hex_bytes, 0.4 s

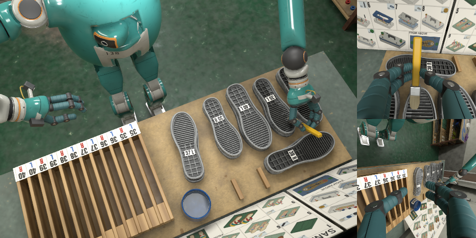R -307 811 354, 66 70 27, 65 -71 28, 36, tips 0 -27 146, 12 26 147, -12 26 147. L 401 981 370, 29 67 -68, -92 0 -39, 10, tips 0 13 145, 12 -14 146, -12 -14 146. Base. Camera 1118, -2 93 38, 100 2 0

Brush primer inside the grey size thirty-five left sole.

800800800800800800B758008008008008008008008008007118A3541800800800FFF800800800800800800800800800800800800
